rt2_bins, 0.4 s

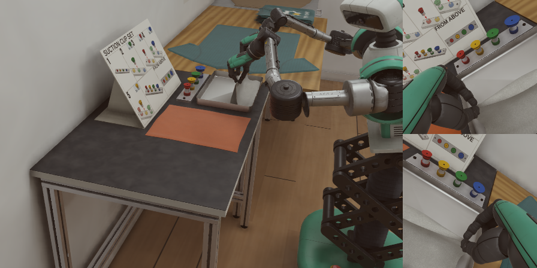R 569 -263 107, -1 13 -99, 100 0 -1, 0, tips 15 39 123, 17 53 124, 6 45 63, -10 43 56, -22 42 51. L 569 -61 108, -1 -14 -99, -100 2 1, 0, tips 16 -38 124, 18 -52 124, 7 -45 63, -10 -43 56, -22 -42 51. Base. Camera 315 1503 772, 21 -84 -50, -96 -26 4

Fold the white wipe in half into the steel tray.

0 162 128 97 128 128 128 255 128 128 128 128 128 128 128 128 128 128 128 128 128 128 128 162 127 98 127 128 128 255 128 128 128 128 128 128 128 128 128 128 128 128 128 128 128 128 128 128
